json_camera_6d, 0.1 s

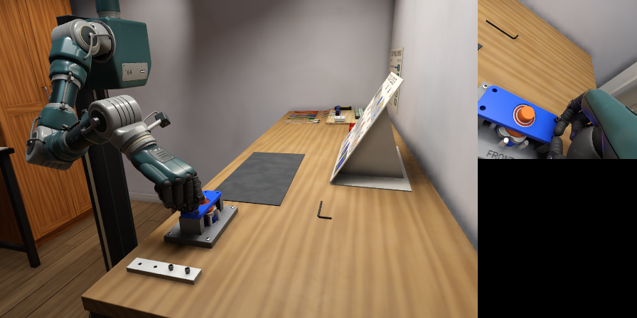R -104 103 579, 14 96 26, 87 1 -49, 0, tips 18 37 106, 19 54 108, 6 45 63, -10 43 56, -22 41 51. Base. Camera 318, -6 -95 -30
{"arm": {"position": [-0.104, 0.103, 0.579], "rotation": [0.470, -0.295, 0.831, 0.872, 0.011, -0.489], "gripper": 0.000, "thumb": [0.018, 0.037, 0.106], "index": [0.019, 0.054, 0.108], "middle": [0.006, 0.045, 0.063], "ring": [-0.010, 0.043, 0.056], "little": [-0.022, 0.041, 0.051]}, "base": [0.000, 0.000, 0.000]}

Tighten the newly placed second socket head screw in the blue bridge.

{"arm": {"position": [-0.104, 0.106, 0.579], "rotation": [0.470, -0.296, 0.832, 0.873, 0.013, -0.488], "gripper": 0.000, "thumb": [0.022, 0.062, 0.088], "index": [0.025, 0.030, 0.087], "middle": [0.006, 0.045, 0.063], "ring": [-0.010, 0.043, 0.057], "little": [-0.021, 0.041, 0.051]}, "base": [0.000, 0.000, 0.000]}
